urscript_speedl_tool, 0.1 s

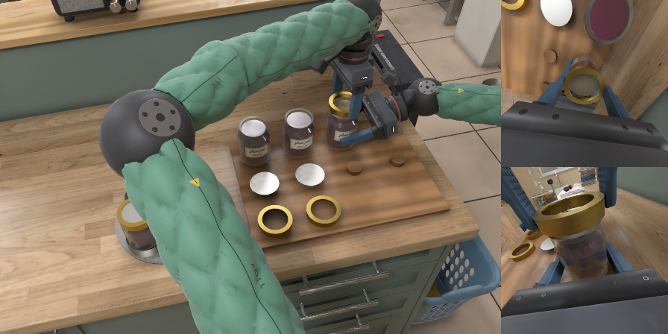R 175 763 779, -94 26 -20, -21 0 98, 72. L 179 681 781, 0 100 0, -31 0 95, 71. Camera 811, -3 75 66, 100 5 0

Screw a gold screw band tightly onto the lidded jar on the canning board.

speedl(in_tool([0.000, 0.000, 0.000, 0.00, 0.00, 0.00]), a=5) # right
rq_move(110) # right
speedl(in_tool([0.001, 0.003, 0.045, 0.00, 0.00, 0.00]), a=5) # left
rq_move(110) # left
